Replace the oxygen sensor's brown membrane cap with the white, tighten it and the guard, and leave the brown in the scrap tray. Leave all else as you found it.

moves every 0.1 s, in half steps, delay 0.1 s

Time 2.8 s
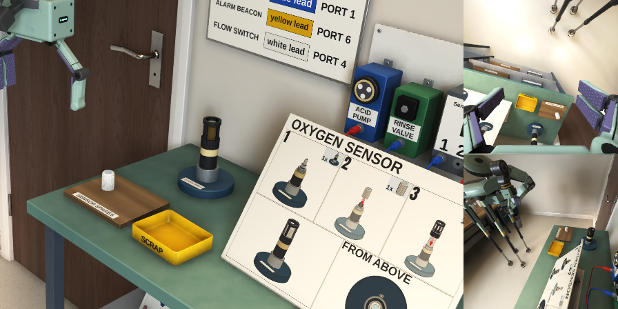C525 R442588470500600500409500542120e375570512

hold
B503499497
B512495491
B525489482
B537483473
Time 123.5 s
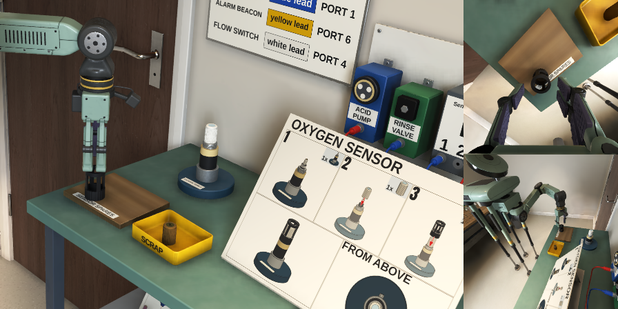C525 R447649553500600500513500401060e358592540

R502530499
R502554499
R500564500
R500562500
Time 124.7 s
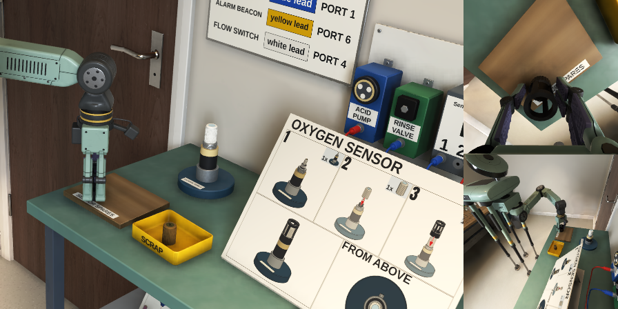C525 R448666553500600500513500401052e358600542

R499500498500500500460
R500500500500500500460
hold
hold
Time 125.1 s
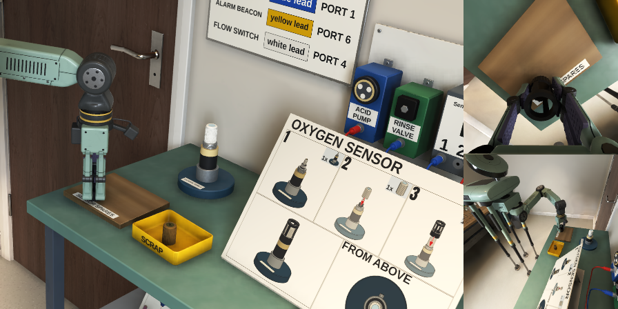C525 R448666553500600500513500401040e358600542

hold
hold
R500470500
R500438500500496500500
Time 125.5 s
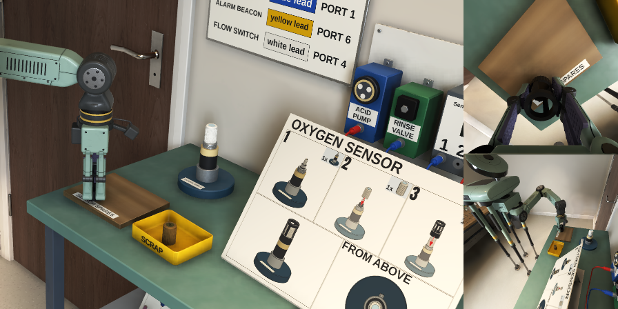C525 R448665553500600500513500401040e358600542

R498406501500472500500
R501390502500444500500e505444482
R507382502500422500500e515452490
R515386508498410501500e524452495
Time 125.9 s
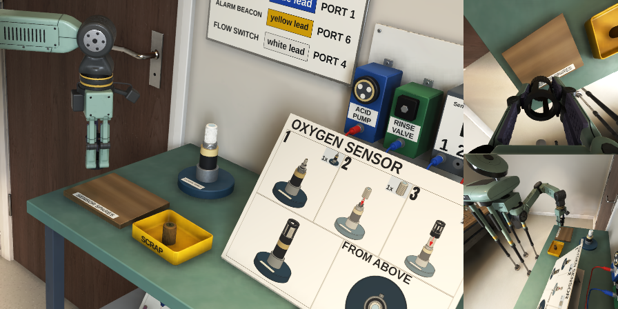C525 R448645553500600501540500408040e358590539

R540402521498400501500e552456510
R569428533498396501500e577472531
R593460546500400500500e596486543
R606482554500406500500e608496544
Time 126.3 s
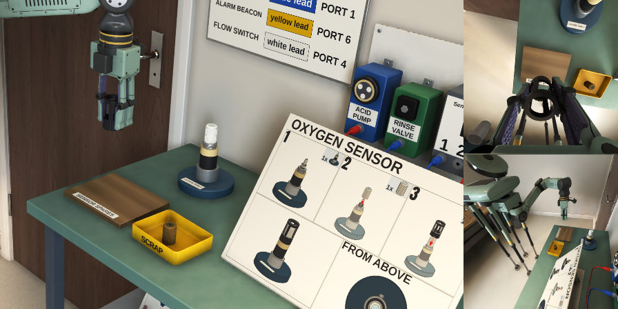C525 R458626558500600499591500458040e368582541

R610494555503410500500e611500538
R611498557503412500500e614508533
R610498555502414499500e613502520
R610500555502414499500e616494508
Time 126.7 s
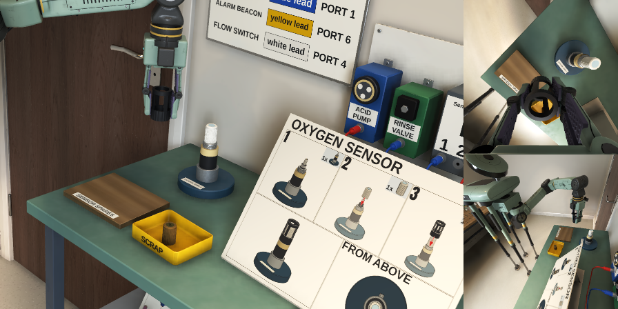C525 R481624570499600499597501523040e392582549

R604498552503416500500e615492498
R597500550503418500500
R570514537504432499500
R542524524504444499500
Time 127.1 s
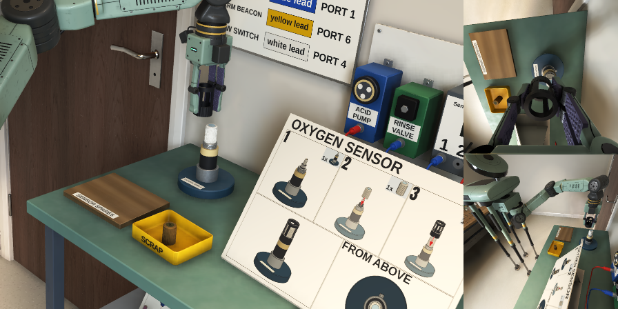C525 R502624581499600498568502574040e417581550

R518520511502466499500
hold
hold
hold
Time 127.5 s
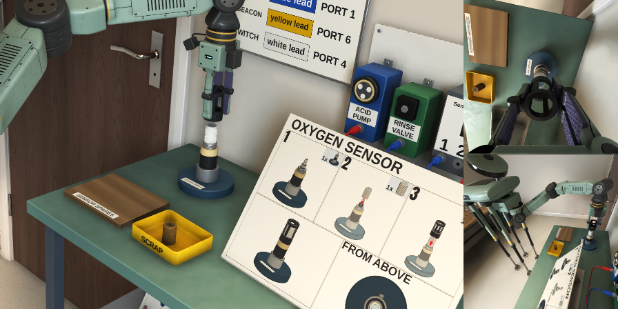C525 R506627583500600499551500586040e423582549

R499520498
R499538498
R500548500
R500542500
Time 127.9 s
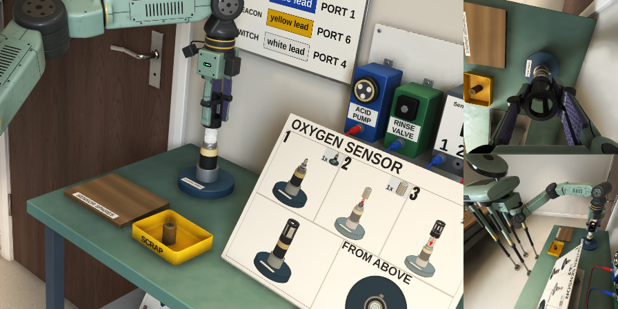C525 R505632582500600499551500586040e422584550

R500534500
R500524500
R500518500
R500516500
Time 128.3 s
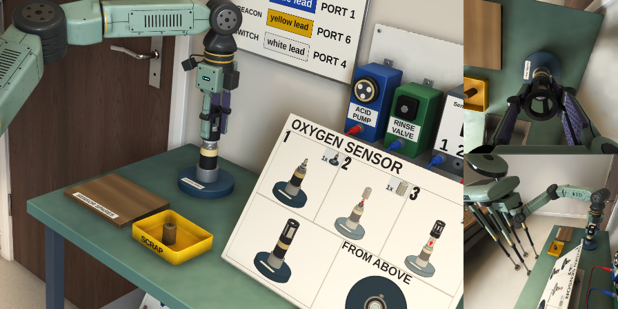C525 R506639582500600499551501586040e421587552

R500518500
R500516500
R500510500
R499504498500500500500
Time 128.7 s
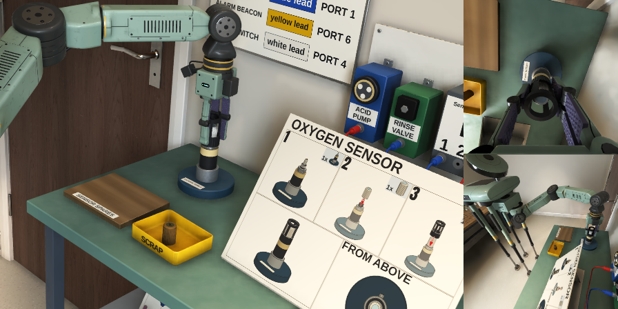C525 R506642582500600500551500586040e421588552

R499502498
hold
R499502498500508500500
R499502498500544500500
R499502498500584500500
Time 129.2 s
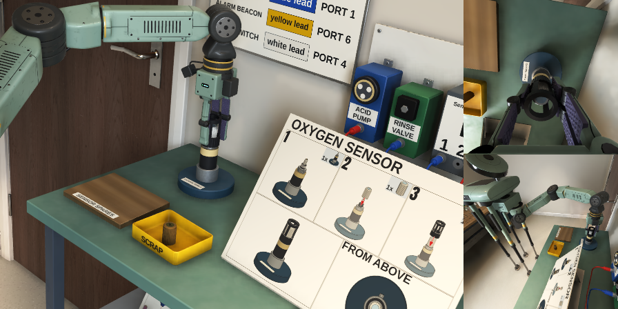C525 R506642582500600500556500583040e420588553

R500502500500604500500
R500502500500608500500
R500502500500612500500
R500502500500610500500
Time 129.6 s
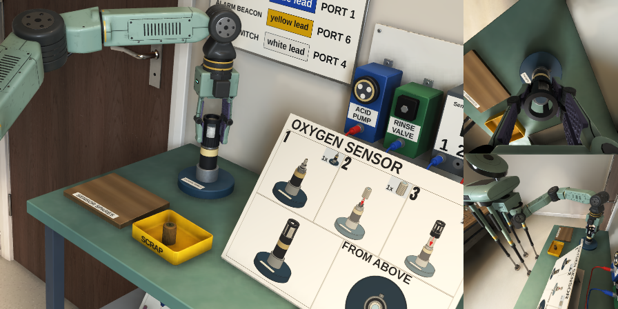C525 R505642582500600500598500522040e421591554

R499502498500608500500
R500502500500610500500
R502502499500606500500
R502502499500608500500
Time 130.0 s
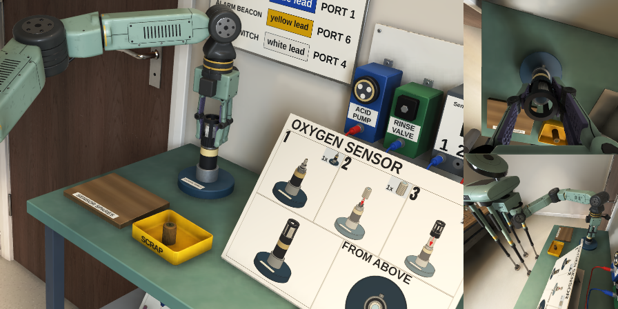C525 R505642583500600500583500445040e421594555

R500502497500608500500
R500502497499610498500
R500502497500608500500
R500502497500608500500
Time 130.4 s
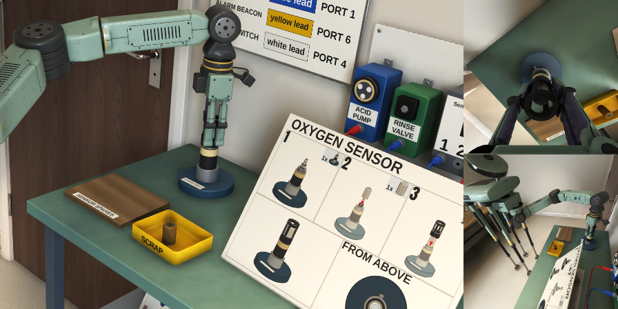C525 R505642583500600500519500402040e421597555

R500502497500608500500
R500502497500608500500
R500502497500610500500
R500502497500608500500
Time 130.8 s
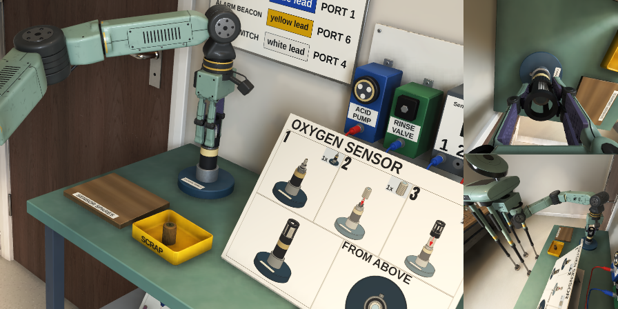C525 R505642583500600500444500417040e421599556

R500502497500610500500
R500502497500608500500
R500502497500610500500
R500502497500610500500e496492498
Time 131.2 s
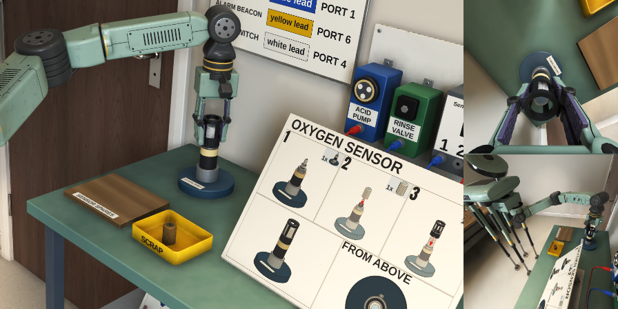C525 R506642583500600500402500483040e421601556

R499502498500610500500
R499502498500600500500
R499502498500566500500
hold
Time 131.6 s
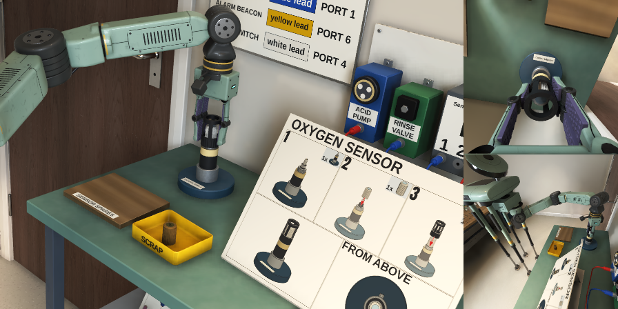C525 R506642583500600500416500554040e421601556

hold
hold
R500500500500500500500
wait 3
R500500500500500500510
R500500500500500500508
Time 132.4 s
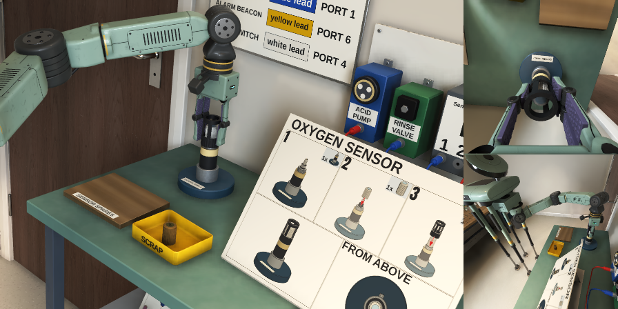C525 R506642583500600500419500558040e421601556

hold
hold
R500500500500482500500
R499500498500442500500
